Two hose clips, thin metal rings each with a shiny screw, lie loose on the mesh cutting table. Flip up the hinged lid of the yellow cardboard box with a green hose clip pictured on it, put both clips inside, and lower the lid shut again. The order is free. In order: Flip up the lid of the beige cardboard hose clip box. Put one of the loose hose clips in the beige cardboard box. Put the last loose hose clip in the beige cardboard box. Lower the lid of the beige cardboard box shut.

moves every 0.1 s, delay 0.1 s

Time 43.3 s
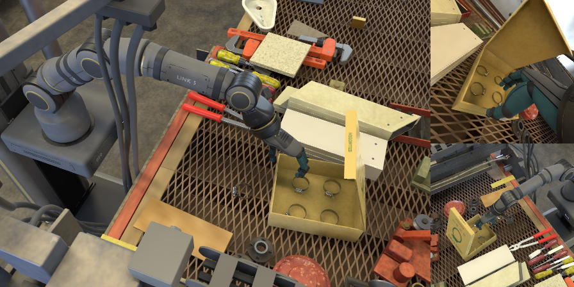C554 R541686369504600498582496442055t513506605i518573605m504573606e442637408

R452516492502523503500
R458530493501520503500
R469539495501515502500
R481538496
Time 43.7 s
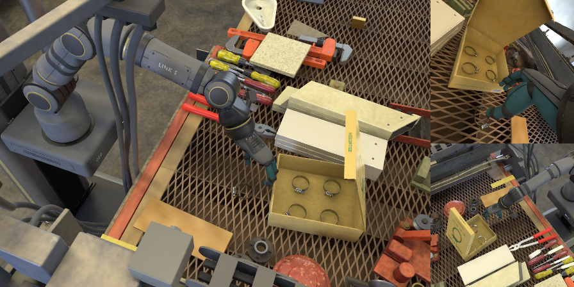C554 R524691366501600500563499422055t513506605i518573605m504573606e434628414

R491529498
R497517499
hold
hold
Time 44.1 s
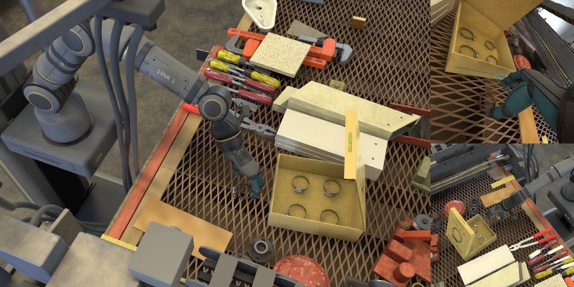C554 R521700365500600500558500419055t513506605i518573605m504573606e435629414

hold
hold
R500504499t500499500i500501500
R500509499
R500515500
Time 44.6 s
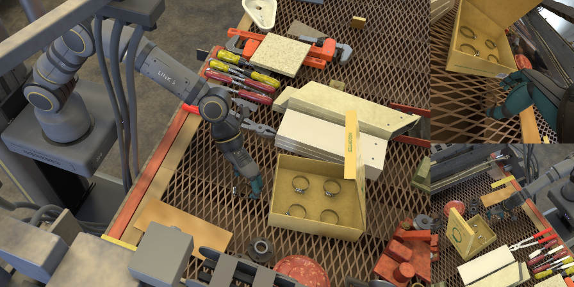C554 R521701365500600500558500419055t513506605i518573605m504573606e435629414

R500519500
R500519500
R499517500
R499511500
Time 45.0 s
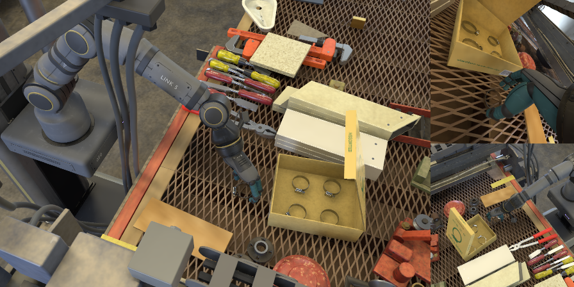C554 R521706365500600500558500419056t513505605i518573605m504573606e436630414

R499506500
hold
hold
hold
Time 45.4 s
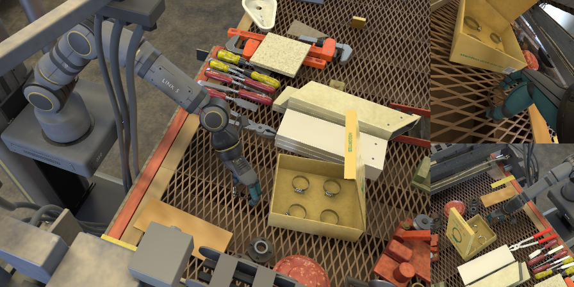C554 R521709365500600500559500419056t513505605i518573605m504573606e437631415

Rt500502500i499497500m500497500
Rt500508500i500492500m500491500
Rt500511500i500488500m500488500
Rt500511500i500488500m500487500
Rt500510500i500495500m500494500
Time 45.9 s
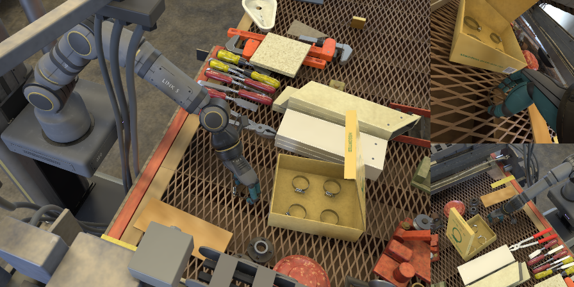C554 R521709365500600500559500419037t513513605i518563606m504563606e437631415

Rt500500499i500499500m500499499
Rt500505499i500498499m500498498
Rt501509498i499494498m500496498
R500498499i499495499m500497499
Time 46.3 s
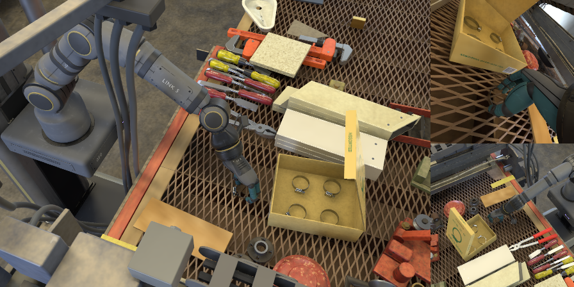C554 R521709365500600500559500419037t513513604i518562605m504562605e437631415

R500490499t501507499i500497499
R500479499i500497500
R501462500
R503448500500499500500t500507500
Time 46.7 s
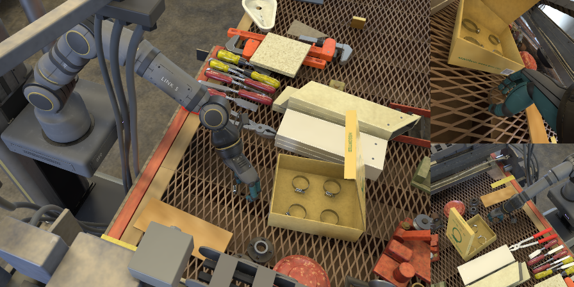C554 R521705365500600500558500419035t513514604i518562605m504562605e436630415

R515445498498494497500t499508499i500495499m500496499
R528450495496489495500
R543467492493484492500
R552483490492481491500
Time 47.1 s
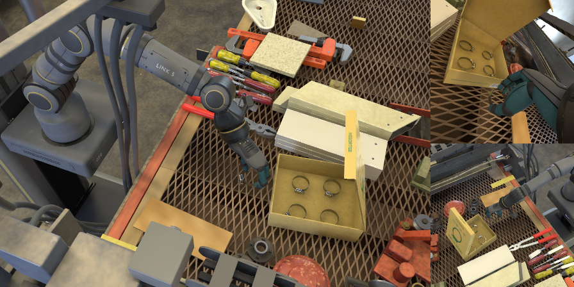C554 R526689365504600498564496423035t512514604i518561605m504562605e434628414

R556495490491479489500t500509499
R558501489491478488500t501510498m500495499
R559503490491477488500t501511498i499494499
R558503489491478488500
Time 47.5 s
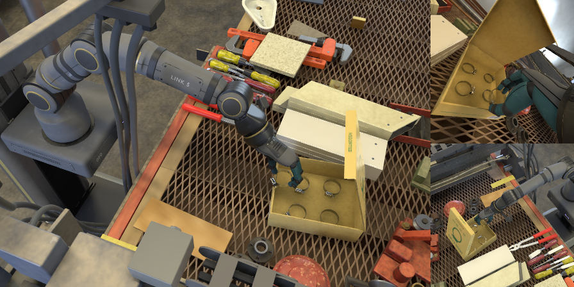C554 R546687362517598490579481443034t513515604i518561605m503562605e443638407

R550503490492480490500m500494499
R539502491493485491500i500494499
R524502493496490494500
R513501496
